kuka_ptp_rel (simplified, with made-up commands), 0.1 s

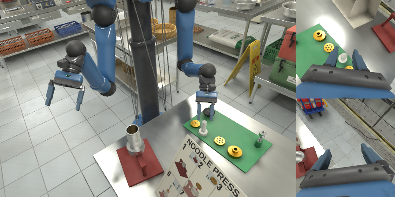R joints 30 18 143 0 -109 153, 482 -448 336, 68 -39 -62, -21 -91 35, 94. L joints -4 -2 122 17 -76 159, 539 122 120, 64 -33 -70, -46 -89 0, 45. Torso joints 654. Base. Camera 1092 -248 780, -76 15 -63, 27 96 -9

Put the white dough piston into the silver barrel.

L: PTP_REL {A1 0.02, A2 -0.21, A3 -0.40, A4 0.06, A5 0.58, A6 -0.21}
